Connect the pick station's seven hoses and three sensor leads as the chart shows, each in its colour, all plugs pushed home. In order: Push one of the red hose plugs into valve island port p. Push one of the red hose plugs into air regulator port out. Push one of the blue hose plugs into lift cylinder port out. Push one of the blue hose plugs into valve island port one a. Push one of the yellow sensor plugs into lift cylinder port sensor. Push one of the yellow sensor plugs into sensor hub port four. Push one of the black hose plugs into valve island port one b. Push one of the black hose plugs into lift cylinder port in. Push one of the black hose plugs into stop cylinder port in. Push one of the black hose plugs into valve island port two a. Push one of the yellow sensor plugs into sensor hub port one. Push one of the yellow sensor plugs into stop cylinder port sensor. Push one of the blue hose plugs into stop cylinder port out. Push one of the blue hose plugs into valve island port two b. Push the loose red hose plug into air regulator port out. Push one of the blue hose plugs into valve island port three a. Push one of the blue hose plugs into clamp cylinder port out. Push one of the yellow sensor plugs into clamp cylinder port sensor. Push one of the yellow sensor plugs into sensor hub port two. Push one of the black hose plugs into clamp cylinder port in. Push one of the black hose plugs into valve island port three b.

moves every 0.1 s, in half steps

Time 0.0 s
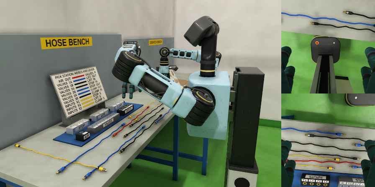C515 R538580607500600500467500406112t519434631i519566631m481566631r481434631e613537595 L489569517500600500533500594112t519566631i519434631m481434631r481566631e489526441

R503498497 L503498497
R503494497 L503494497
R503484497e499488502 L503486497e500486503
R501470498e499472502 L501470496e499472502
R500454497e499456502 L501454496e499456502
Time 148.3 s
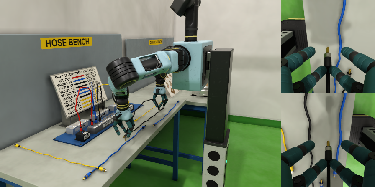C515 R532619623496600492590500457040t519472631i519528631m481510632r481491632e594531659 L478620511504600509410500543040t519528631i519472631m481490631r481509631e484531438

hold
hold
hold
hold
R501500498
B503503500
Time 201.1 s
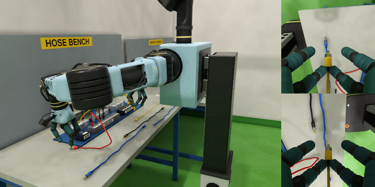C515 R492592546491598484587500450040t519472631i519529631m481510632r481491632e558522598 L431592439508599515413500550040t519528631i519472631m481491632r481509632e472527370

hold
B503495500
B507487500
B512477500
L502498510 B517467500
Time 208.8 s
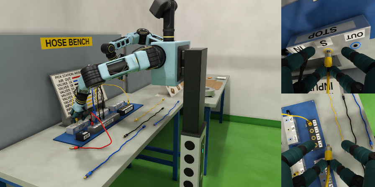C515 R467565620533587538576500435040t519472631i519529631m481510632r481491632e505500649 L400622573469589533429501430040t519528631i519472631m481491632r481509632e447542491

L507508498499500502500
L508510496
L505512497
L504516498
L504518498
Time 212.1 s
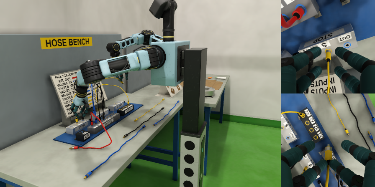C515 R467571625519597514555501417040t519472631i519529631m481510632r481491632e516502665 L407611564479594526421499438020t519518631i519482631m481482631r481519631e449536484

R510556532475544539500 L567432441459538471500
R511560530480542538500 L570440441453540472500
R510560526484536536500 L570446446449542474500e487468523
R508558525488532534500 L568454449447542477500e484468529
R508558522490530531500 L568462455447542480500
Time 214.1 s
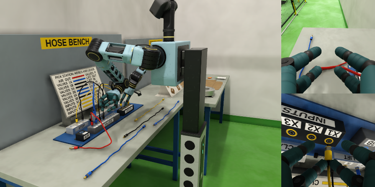C515 R467619639454588504490500401040t519472631i519529631m481510632r481491632e537529683 L450593534461540417410500543020t519518631i519482631m481482631r481518631e446516533

L503502497
L503500497500500500500
hold
hold
hold
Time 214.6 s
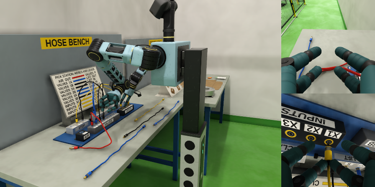C515 R467619639453588505489500401040t519472631i519529631m481510632r481491632e537530683 L450593534460539417410499543020t519518631i519482631m481482631r481518631e446516534

hold
R500498497 L501502496
hold
hold
R500498497
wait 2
R505504497
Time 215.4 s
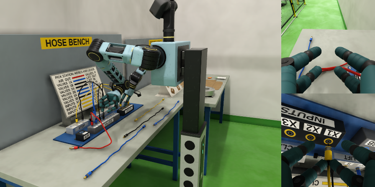C515 R466619639453588505489500401040t519472631i519529631m481510632r481491632e536530683 L450593534460539417410499543020t519518631i519482631m481482631r481518631e446516534

R508508496
R505510497
R498508499
R496506499
R493504499
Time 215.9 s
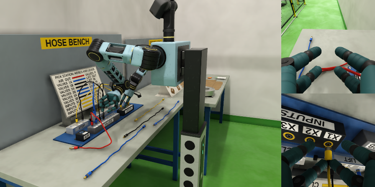C515 R466621639453588505489500401040t519472631i519529631m481510632r481491632e536531683 L450593534460539417410499543020t519518631i519482631m481482631r481518631e446516534

R494504498
R494504498
R497504497
R501504498
R504504498
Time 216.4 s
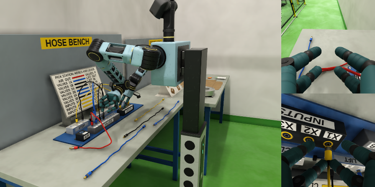C515 R465622639453588505489500401040t519472631i519529631m481510632r481491631e535532682 L450593534460539417410499543020t519518631i519482631m481482631r481518631e446516534

hold
hold
R501502498
hold
hold
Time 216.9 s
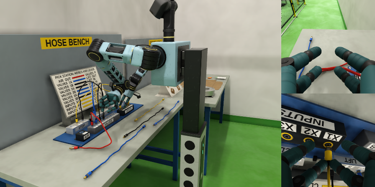C515 R465622639453588505489500401040t519472631i519529631m481510632r481491631e535532683 L450593534460539417410499543020t519518631i519482631m481482631r481518631e446516534

R504506498e493498496
R507512498
R506516499
R506518499
R503518500
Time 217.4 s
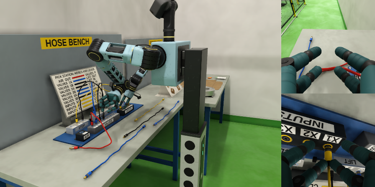C515 R466623638452588505490500401040t519472631i519529631m481510631r481492631e535532682 L451593534460539417410499543020t519518631i519482631m481482631r481518631e446516534

R502520501m500494497r500504498
R502522501m500491496r500506497
R502520501m500487494r500508496
R503518500m500484493r500510495
Rr500513495e501516498
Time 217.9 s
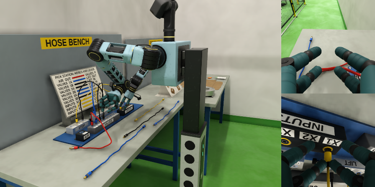C515 R466625638452587505490500401040t519472631i519529631m481509630r481490630e535533682 L451593534460539417410499543020t519518631i519482631m481482631r481518631e446516534

R502512501r500513496
R502506501e509514502
R502498501
R502494501
R502494501
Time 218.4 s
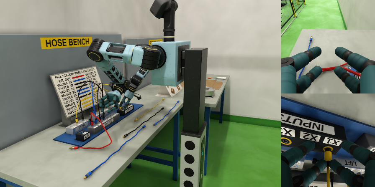C515 R466624638453588505489500401040t519472631i519529631m481509631r481490631e536535683 L450593534460539417410499543020t519518631i519482631m481482631r481518631e446516534

hold
R501496498m500494498r500506498 L503498497
Rm500492497r500509496
Rm500489496r500511495
Rt500506500i500494500m500499500r500501500
Rt500503500i500495499m500495498r500505498
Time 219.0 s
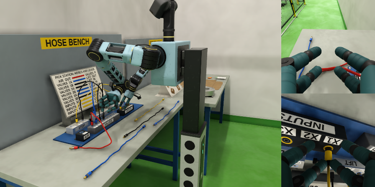C515 R466624639453588505489500401039t519473631i519528631m481510632r481491631e536535683 L450593534460539417410499543020t519518631i519482631m481482631r481518631e446516534

Rt500512497i500480494m500480490r500520490
Rt500520492i500468486m500467479r500533479
R504496498t500520492i500470486m500466478r500534478
R513480497501498498500t500498503i500506504m500510500r500489500
R525460498501496496500m500512500r500487500
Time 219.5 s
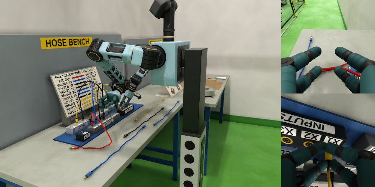C515 R467624639454588505490500401000t519490626i519503623m481509631r481492631e537534683 L450593534460539417410499543020t519518631i519482631m481482631r481518631e446516534

R548434495500490487500m500514499r500485499 L503502497
R569422497499482476500m500508500r500491500
R580426501499470463500m500501500r500499500e551446516 L503504500e498502499
R580440504503462453500e542460512 L501506498
R573460506505458447500e513466503 L500506500
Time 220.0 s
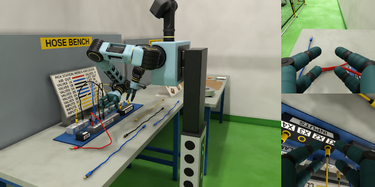C515 R480609639470595500505501400019t519482631i519518631m481519631r481480631e547524687 L451594534460539417410499543020t519518631i519482631m481482631r481518631e446517534

R565474509507456444500 L500508500
R555486512510454444500m500499500 L500506500
R550496512514454445500 L501508498
R544504513518454447500 L503506497501500498500
R541510513522456448500 L503506497
